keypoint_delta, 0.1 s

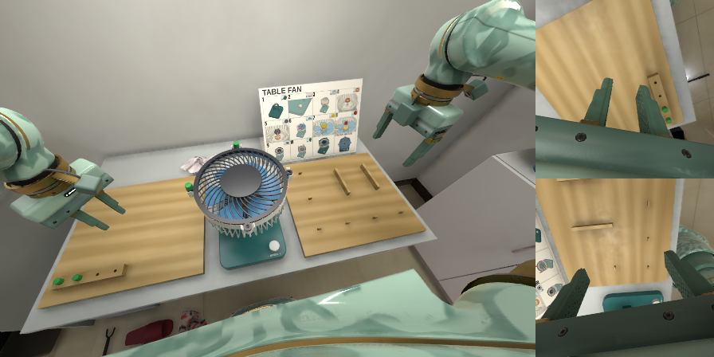R 301 294 322, 0 100 0, 33 0 -94, 92. L -340 355 168, 6 100 -2, -42 0 -91, 30. Base. Camera 1366, 0 79 61, 100 0 0

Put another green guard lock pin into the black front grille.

R500500500500500500500500500 L455537479505501498503501498 B500500500
